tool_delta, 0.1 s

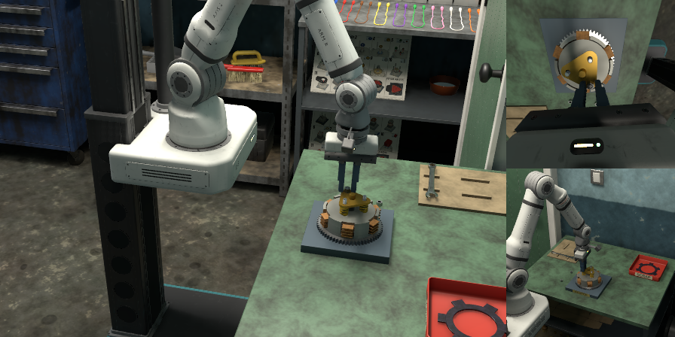R 214 779 1311, -1 100 0, -99 -1 15, 16. Base. Camera 890, 0 49 87, 100 -1 0

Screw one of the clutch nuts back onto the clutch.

R500500499500500500484 B500500500
